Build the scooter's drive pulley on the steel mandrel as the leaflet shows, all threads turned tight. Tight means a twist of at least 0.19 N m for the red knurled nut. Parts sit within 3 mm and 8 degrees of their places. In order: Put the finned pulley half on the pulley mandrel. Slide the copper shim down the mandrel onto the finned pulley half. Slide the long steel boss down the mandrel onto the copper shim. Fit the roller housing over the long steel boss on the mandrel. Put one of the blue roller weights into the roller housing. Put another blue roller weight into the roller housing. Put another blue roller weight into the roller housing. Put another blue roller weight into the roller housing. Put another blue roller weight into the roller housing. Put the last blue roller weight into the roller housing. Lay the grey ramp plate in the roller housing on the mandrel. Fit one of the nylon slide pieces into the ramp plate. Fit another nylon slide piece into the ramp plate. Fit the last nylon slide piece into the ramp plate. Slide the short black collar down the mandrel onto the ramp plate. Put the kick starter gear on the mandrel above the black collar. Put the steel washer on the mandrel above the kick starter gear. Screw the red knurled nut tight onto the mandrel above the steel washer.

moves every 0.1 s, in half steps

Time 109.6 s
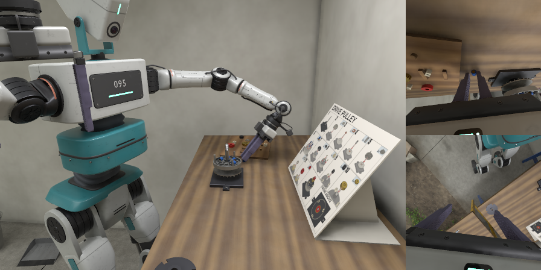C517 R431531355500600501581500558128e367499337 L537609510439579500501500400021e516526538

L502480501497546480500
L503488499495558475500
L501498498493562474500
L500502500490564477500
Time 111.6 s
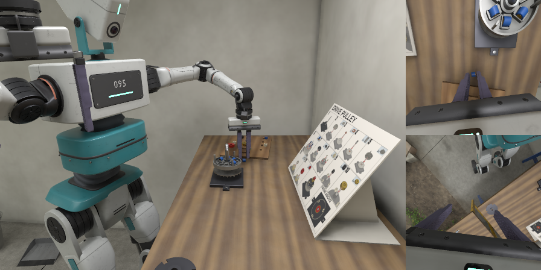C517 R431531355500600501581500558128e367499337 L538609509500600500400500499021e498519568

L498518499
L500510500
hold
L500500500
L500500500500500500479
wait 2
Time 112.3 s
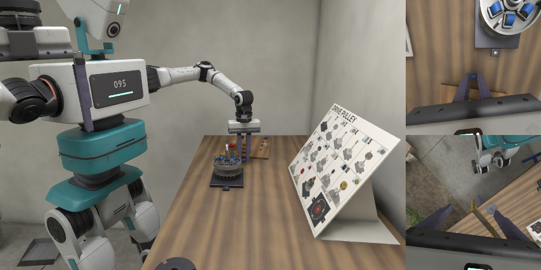C517 R431531355500600501581500558128e367499337 L538611508500600500400500498021e498519568

hold
hold
hold
L500498500
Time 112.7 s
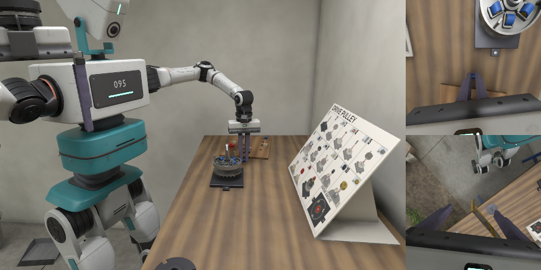C517 R431531355500600501581500558128e367499337 L538611508500600500400500498012e498519568

L500488500
L500472500
L498446499
L496424491500502500500
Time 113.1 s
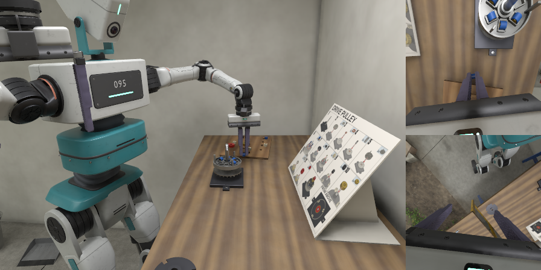C517 R431531355500600501581500558128e367499337 L538605508500600500400500498012e497519569

L482422466502504501500e508474489
L469428439502508501500e520466474
L462436422500510500500
L457444414499510502500
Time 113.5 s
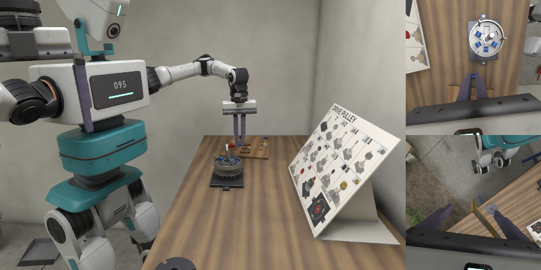C517 R431532355500600501582500558128e367499337 L531587494501600500400501505012e500513564

L457446414499510502500
L457446414499510502500
L456444412499510502500
L457450414500512500500e528456429
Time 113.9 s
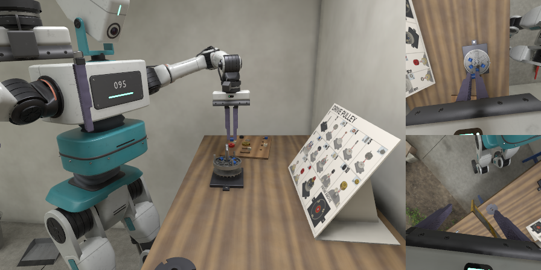C517 R431531355500600501581500558128e367499337 L522576477500600500401500512012e508504551

L462480426500510500500e523468435
L471518440497506501500e519490447
L484554467497504501500
L497572489
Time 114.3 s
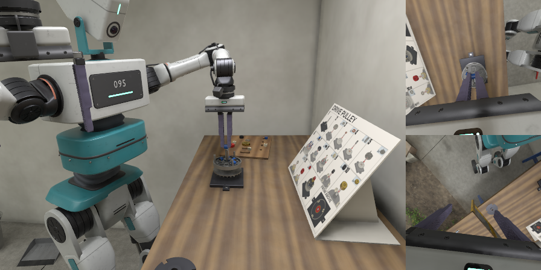C517 R431532355500600501581500558128e367499337 L516581464500600500402500518012e513501539

L500562500
L502538501
L502516501
hold
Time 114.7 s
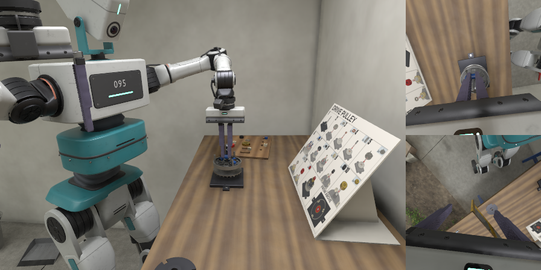C517 R431531355500600501581500558128e367499337 L516588464500600500402500518012e514505538

hold
L500508500
L498518499
L498526499
L498528499500502500500
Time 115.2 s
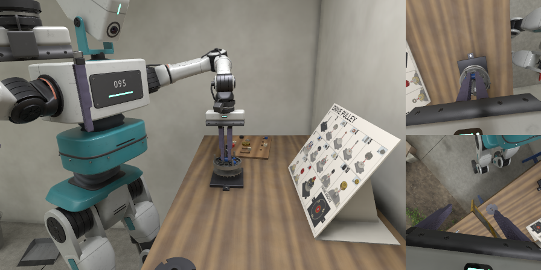C517 R431531355500600501581500558128e367499337 L516591464500600500402500518012e514507537

L500524500
L502516501500500500510
L499510502500500500503
hold
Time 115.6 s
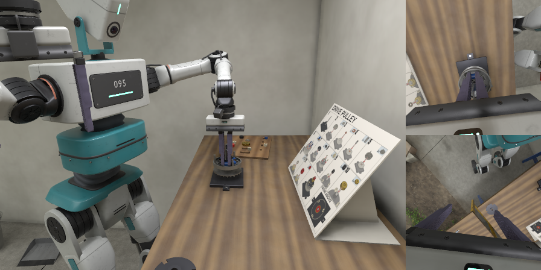C517 R431531355500600501581500558128e367499337 L516595464500600500402500518012e515509537

L500500500
hold
hold
hold
hold
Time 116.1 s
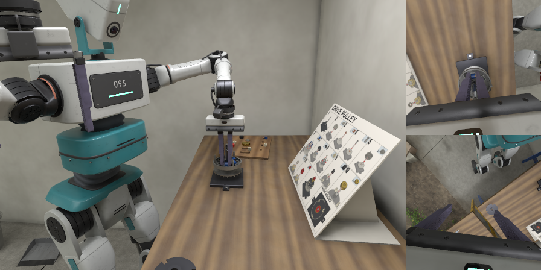C517 R431531355500600501581500558128e367499337 L516596464500600500402500518015e515509537

L500486500
L500468500
L500442500e492470507
L501420503
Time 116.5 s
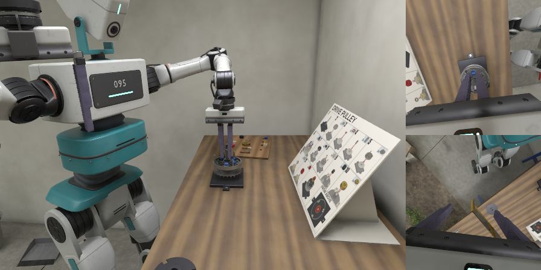C517 R431531355500600501581500558128e367499337 L516588464500600500402500518015e514505538

L507410513499494502500
L516416529497488501500
L533458558493480501500
L546506585488470501510
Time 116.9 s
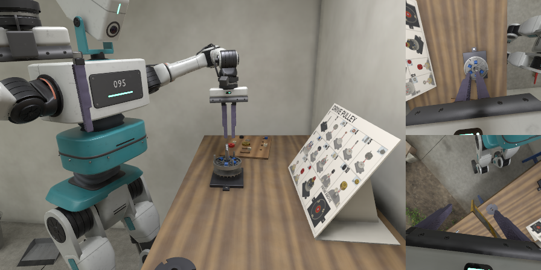C517 R431532355500600501581499558128e367499337 L521573474500600495400500506015e509502548

L553528598486464502500
L553530598487464500500
L552530595488466498500
L552530595488466496500
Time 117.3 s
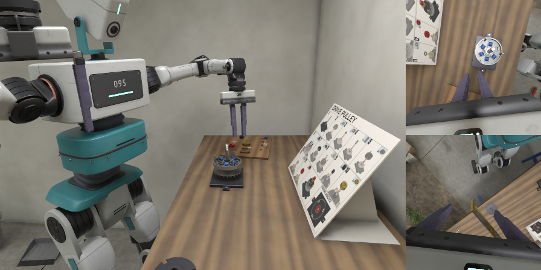C517 R431531355500600501581499558128e367499337 L533579495503599484402500479025e496514570

L553528598488464496500
L555528598488464496500
L556528597489464494500
L554528596490464493500
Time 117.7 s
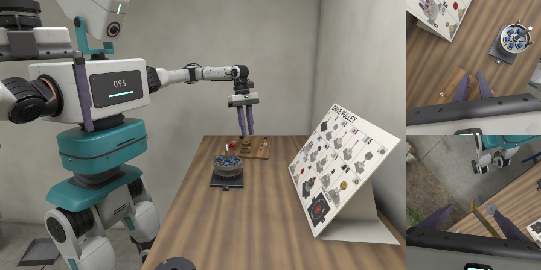C517 R431531355500600501581499558128e367499337 L545586517512597477412499453025e482522581

L555528598489464492500e449530525
L555528598489464492500e456528520
L554528596489464490500e463526515
L554528596492464489500
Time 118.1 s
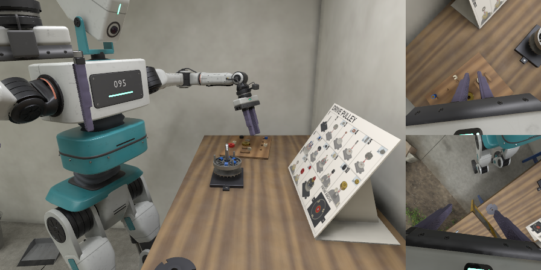C517 R431531355500600501581499558128e367499337 L555591536523594473425499433025e472528586

L555528598492464489500
L555528598492464489500
L554530600493464487500e492510503
L554528596493464487500e493510501
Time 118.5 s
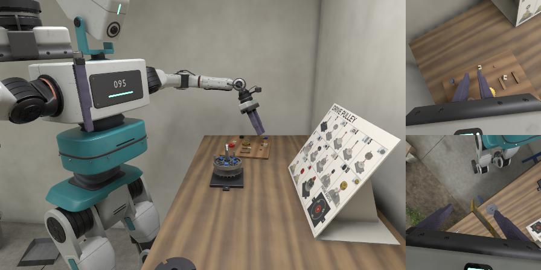C517 R431532355500600501581499558128e367499337 L569599561539589476449499414025e468530587

L549524587495468488500
L543522577497472489500
L532516555498478490500
L519508533501486494500
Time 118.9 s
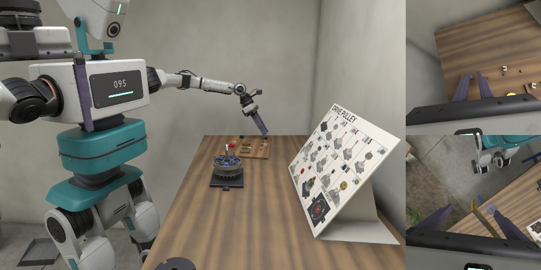C517 R431531355500600501581499558128e367499337 L577603576549585482467500406025e470530587

L510502514
hold
L500500500
hold
hold
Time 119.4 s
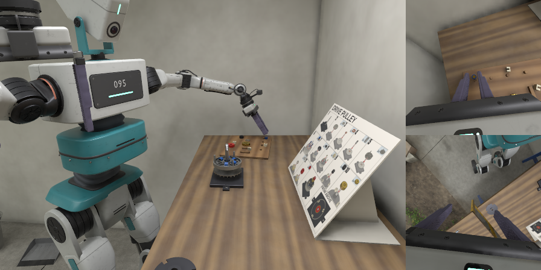C517 R431531355500600501581500558128e367499337 L578603577550585483468500405025e470530587

L501500498498500499500
L500504500
L500510500
L500518500
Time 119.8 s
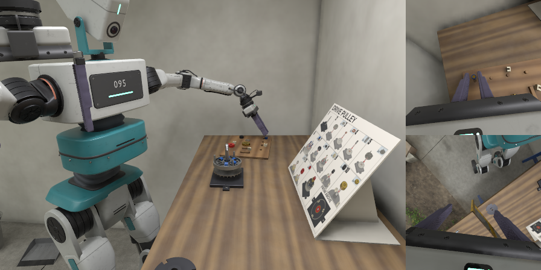C517 R431531355500600501581500558128e367499337 L578605577550585483468500405025e470530586

L500522500
L500522500
L500520500
L500514500500500500482e505490498
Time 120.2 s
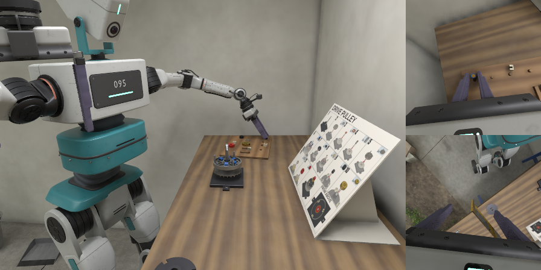C517 R431531355500600501581500558128e367499337 L578609577550585483468500405025e472529586

hold
hold
hold
hold
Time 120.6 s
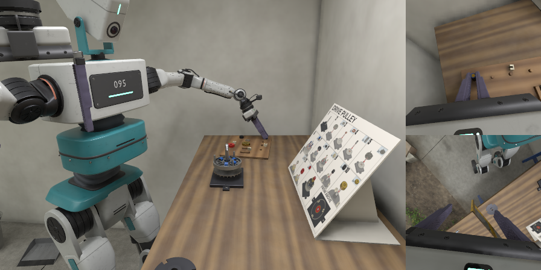C517 R431531355500600501581500558128e367499337 L578610577550585483468500405015e472528586

hold
L500494500
L498482499501500503500
L494474490505506512500
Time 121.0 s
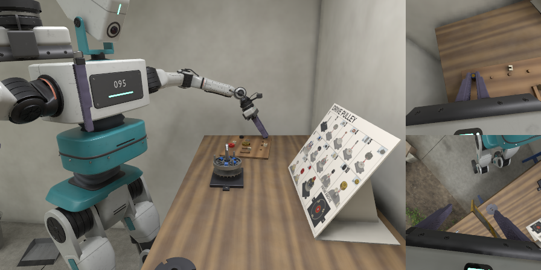C517 R431531355500600501581500558128e367499337 L577607576549586483468500405014e472528586

L484474474511512526500
L477482461517518541500
L474494455521522547500
L473500452524522549500
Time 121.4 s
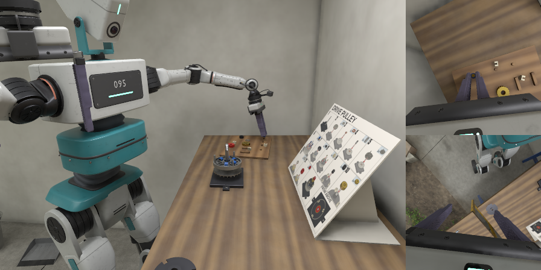C517 R431531355500600501581500558128e367499337 L572604568519598490454500411014e484523580

L470502453527522548500
L469504455530522547500
L470504453531522545500
L471502451531524543500
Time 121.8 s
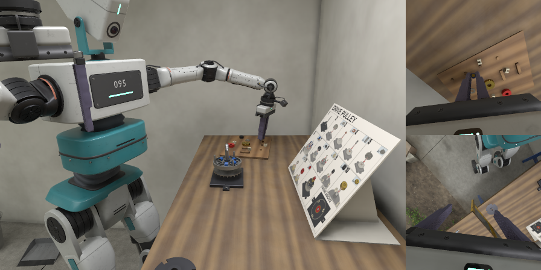C517 R431531355500600500581500558128e367499337 L567604559488599509441500419014e503519562

L470502453534524543500
L472504454536522539500
L472508454537522537500
L478514464528518528500
